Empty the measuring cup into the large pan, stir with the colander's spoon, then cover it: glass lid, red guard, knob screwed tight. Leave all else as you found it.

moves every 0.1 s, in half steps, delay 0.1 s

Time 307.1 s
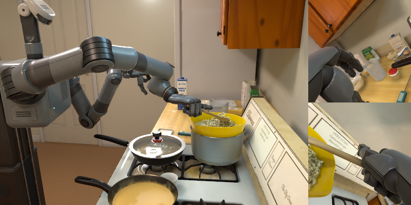C516 R540588490529588463577455455000t557600578i525545557m506544553r486542548e459520455 L494576583542588523424548456065t517494624i527413624m506412625r487460567e410616590

R542498472500464500500
R543508476503466500500
R542514482506468498500
R544520486509470495500
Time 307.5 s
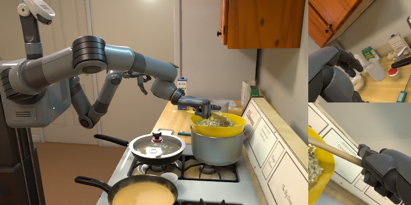C516 R550588484537589472587456476000t557600578i525545557m506544553r486542548e456519444 L494575582542588523424548456065t517494624i527413624m506412625r487460567e410616590

R542526490509472495500
R537526491509476495500
R530524492510480496500
R521518497507486496500
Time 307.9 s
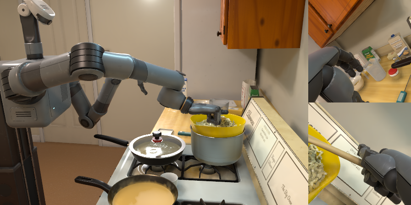C516 R559594482545588485588454491000t557600578i525545557m506544553r486542548e455523439 L494575582542588523424548456065t517494624i527413624m506412625r487460567e410616590

R514510498503492497500
R506504500502496499500
hold
hold
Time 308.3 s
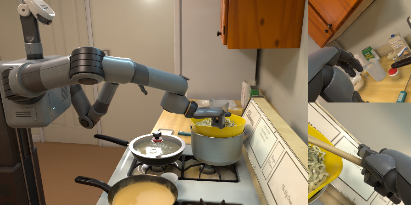C516 R561596482546588490588453495000t557600578i525545557m506544553r486542548e455526438 L494576583542588523424548456065t517494624i527413624m506412625r487460567e410616590

hold
hold
hold
hold
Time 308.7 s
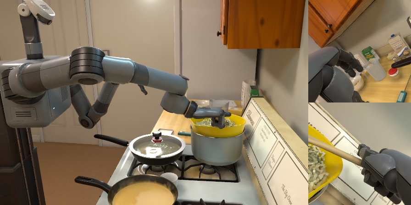C516 R561596482547588490588453495000t557600578i525545557m506544553r486542548e455526438 L494576583542588523424548456065t517494624i527413624m506412625r487460567e410616590

hold
hold
hold
hold
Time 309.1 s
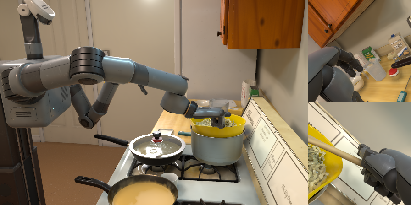C516 R561596482547588490588453495000t557600578i525545557m506544553r486542548e455526438 L494575583542588523424548456065t517494624i527413624m506412625r487460567e410616590

hold
hold
hold
hold
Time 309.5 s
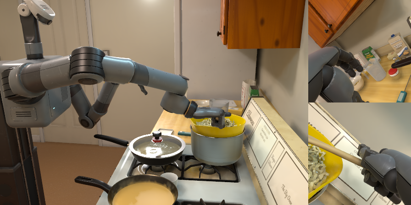C516 R561596482547588490588453495000t557600578i525545557m506544553r486542548e455526438 L494576583542588523424548456065t517494624i527413624m506412625r487460567e410616590

hold
hold
R502504499
R502508496497500497500
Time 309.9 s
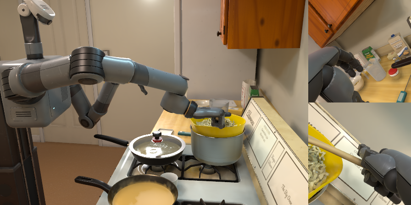C516 R562596482547588490588453495000t557600578i525545557m506544553r486542548e455526438 L494576583542588523424548456065t517494624i527413624m506412625r487460567e410616590

R502514496495500494500
R502518496496500493500
R503522497498500491500t501499500
R503524497t504498501
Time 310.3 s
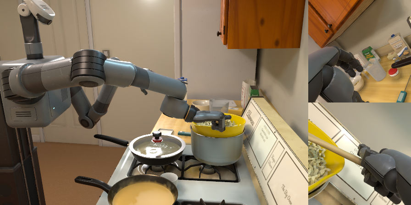C516 R562599481551585488586449496000t557600578i525545557m506544553r486542548e456528438 L494575583542588523424548456065t517494624i527413624m506412625r487460567e410616590

R502520499499500496500t507497501
R500516500500502497500t509496502
R500512500t508496501
R500508500500500500500
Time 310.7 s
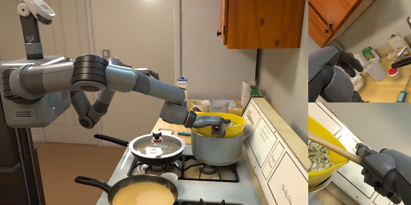C516 R563603481553584488584446495000t563597579i525545557m506544553r486542548e457531438 L494575583542588523424548456065t517494624i527413624m506412625r487460567e410616590

hold
R500502500
hold
hold
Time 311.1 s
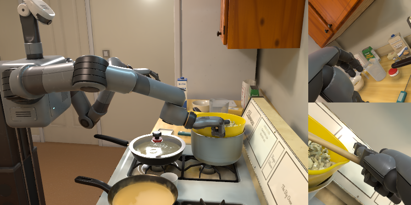C516 R563603481553584489584446494000t566595579i525545557m506544553r486542548e457532438 L494575583542588523424548456065t517494624i527413624m506412625r487460567e410616590

hold
hold
hold
hold
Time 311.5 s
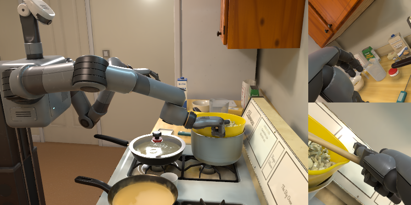C516 R563603481553584489584446494000t566595579i525545557m506544553r486542548e457532438 L494575583542588523424548456065t517494624i527413624m506412625r487460567e410616590

hold
hold
hold
hold
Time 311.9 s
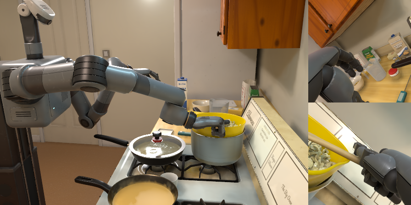C516 R563603481553584489584446495000t566595579i525545557m506544553r486542548e457532438 L494575583542588523424548456065t517494624i527413624m506412625r487460567e410616590

hold
hold
hold
hold
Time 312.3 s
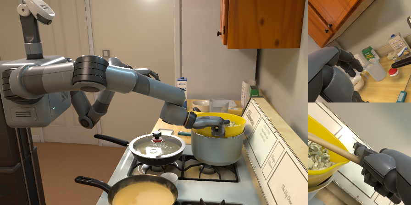C516 R563603481553584489584446495000t566595579i525545557m506544553r486542548e457532438 L494575583542588523424548456065t517494624i527413624m506412625r487460567e410616590

hold
Ri500501498m500502497r500502498
Ri500500506m500499507r500498507
Ri500506528m500504532r501501530
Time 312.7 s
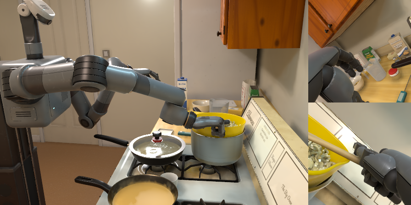C516 R563603481553584489584446495000t566595579i525545557m506543552r486542547e457532438 L494575583542588523424548456065t517494624i527413624m506412625r487460567e410616590

Ri501527543m500527553r499521551
Ri502538540m500543549r498536548
Rt500500501i502531521m500535525
Rm500518508r499518509
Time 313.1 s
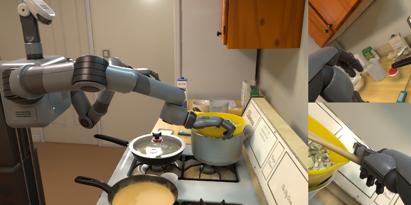C516 R563603481553584488584446495000t567595579i526572602m506572608r486563601e457532439 L494575583542588523424548456065t517494624i527413624m506412625r487460567e410616590

Ri500505501m500508502r499510503
hold
Ri500501500
hold
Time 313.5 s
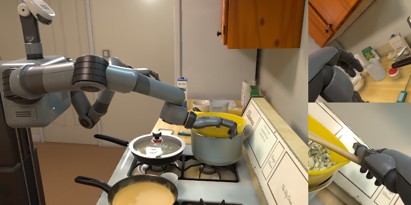C516 R563603481553584488584446495000t567595580i527581605m506584611r484578606e457532439 L494575583542588523424548456065t517494624i527413624m506412625r487460567e410616590

hold
hold
hold
hold
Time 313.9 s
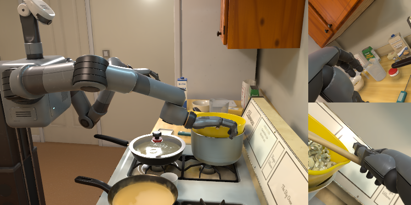C516 R563603481553584488584446495000t567595580i527581605m506585611r484579606e457532439 L494575583542588523424548456065t517494624i527413624m506412625r487460567e410616590

Rt501499500
hold
hold
hold
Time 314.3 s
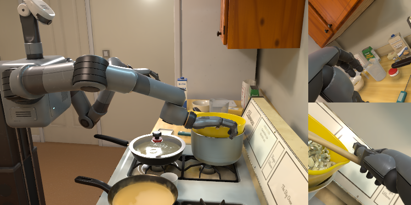C516 R563603481553584488584446495000t567595579i527581605m506585611r484579606e457532439 L494575583542588523424548456065t517494624i527413624m506412625r487460567e410616590

R502498499
R503492500502500499500
R503486500
R503478500
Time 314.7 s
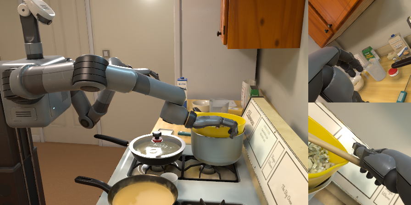C516 R563602481553584489584446494000t567594579i527581605m506585611r484579606e457531438 L494576583542588523424548456065t517494624i527413624m506412625r487460567e410616590

R504472502t499501500
R505468503
R507466502
R506466500
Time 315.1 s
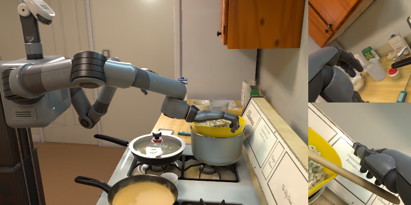C516 R564596481553584489584446494000t567595580i527581605m506585611r484579606e456529438 L494575583542588523424548456065t517494624i527413624m506412625r487460567e411616590

R503462500
R502456499
R495454494500502500500
R483456486501504502500
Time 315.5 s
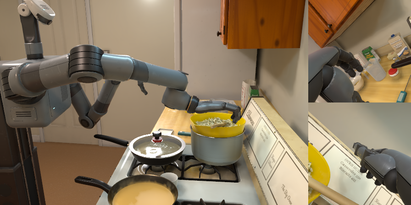C516 R565587481553584489584446494000t566595579i527581605m506585611r484579606e455525437 L494576583542588523424548456065t517494624i527413624m506412625r487460567e410616590

R464462470501508502500
R447472454503512503500
R429484440503514503500
R418492430503516503500
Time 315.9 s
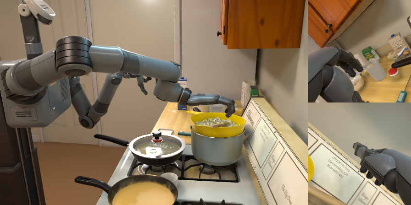C516 R555580473552585487584447488000t566595579i527581605m506585611r484579606e449518430 L494576583542588523424548456065t517494624i527413624m506412625r487460567e410616590

R413496424504518505500
R410498424502520506500
R408498424502522506500
R406500422505520506500
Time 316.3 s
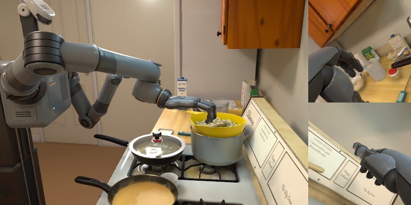C516 R536579457547586482583449475000t566595579i527581605m506585611r484579606e435515416 L494576582542588523424548456065t517494624i527413624m506412625r487460567e410616590

R405500418505520506500
R404500417502522506500
R402500418502522506500
R405500421504520505500
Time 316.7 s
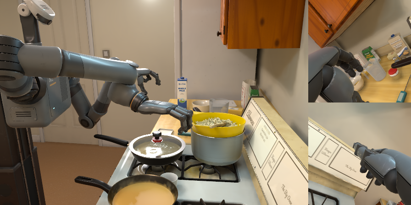C516 R514578439541588478579453461000t566595579i527581605m506585611r484579606e416515404 L494575582542588523424548456065t517494624i527413624m506412625r487460567e410616590

R414502429504518505500
R428502438502516506500
R448502455501512504500
R468500472501508502500
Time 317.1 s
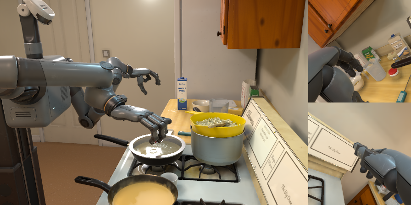C516 R496579424536590476575456450000t566595579i527581605m506585611r484579606e393521397 L494575582542588523424548456065t517494624i527413624m506412625r487460567e411616590

R487500488501504502500
hold
hold
R500500500
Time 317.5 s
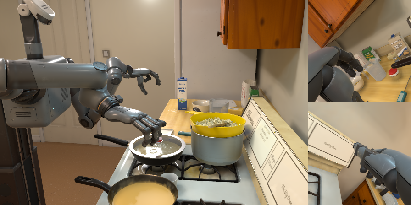C516 R493579422535590475574457447000t566595579i527581605m506585611r484579606e387523396 L494575583542588523424548456065t517494624i527413624m506412625r487460567e411616590

hold
hold
hold
hold
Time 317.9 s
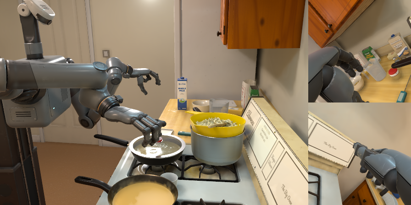C516 R493579422535590475574457447000t566595579i527581605m506585611r484579606e388523396 L494575583542588523424548456065t517494624i527413624m506412625r487460567e410616590

hold
hold
hold
hold
